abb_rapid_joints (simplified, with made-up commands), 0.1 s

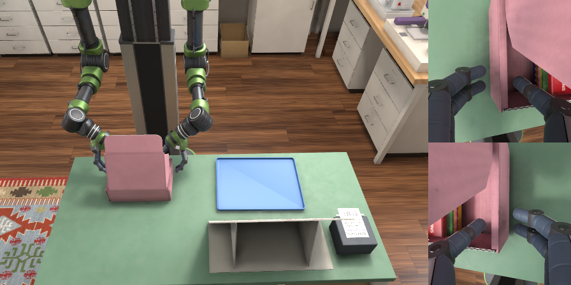R joints 4 -14 104 58 -79 69, 456 -88 911, 40 23 -89, 8 -97 -22, 36, tips 0 -27 145, 12 26 146, -12 26 147. L joints 3 -12 105 55 -82 70, 461 146 911, 39 -25 -88, -12 -97 22, 36, tips 0 27 146, 12 -26 146, -12 -26 147. Torso joints 750. Base. Camera 1308 270 1971, -68 4 -74, 4 100 1
T_ROB_R: MoveAbsJ [3.9,-13.7,104.1,58.3,-78.5,69.2], v10, fine, tool0;
T_ROB_R: g_MoveTo 35.9;
T_ROB_R: Set_thumb [0.0,-27.1,145.5];
T_ROB_R: Set_index [11.5,26.1,146.5];
T_ROB_R: Set_middle [-11.5,25.7,146.6];
T_ROB_L: MoveAbsJ [3.3,-12.2,105.0,55.0,-81.6,69.5], v10, fine, tool0;
T_ROB_L: g_MoveTo 35.9;
T_ROB_L: Set_thumb [0.0,27.0,145.5];
T_ROB_L: Set_index [11.5,-26.1,146.4];
T_ROB_L: Set_middle [-11.5,-26.0,146.7];
Set_torso [750.0];
Set_base [0.0,0.0,0.0];

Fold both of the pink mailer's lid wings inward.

T_ROB_R: MoveAbsJ [4.0,-13.6,104.0,58.3,-78.7,69.2], v10, fine, tool0;
T_ROB_R: g_MoveTo 34.1;
T_ROB_R: Set_thumb [0.0,-25.2,145.5];
T_ROB_R: Set_index [11.5,24.2,146.5];
T_ROB_R: Set_middle [-11.5,23.8,146.6];
T_ROB_L: MoveAbsJ [3.1,-12.3,105.0,55.0,-81.1,69.6], v20, fine, tool0;
T_ROB_L: g_MoveTo 34.1;
T_ROB_L: Set_thumb [0.0,25.0,145.5];
T_ROB_L: Set_index [11.5,-24.1,146.3];
T_ROB_L: Set_middle [-11.5,-24.2,146.8];
Set_base [-0.2,0.0,0.0];
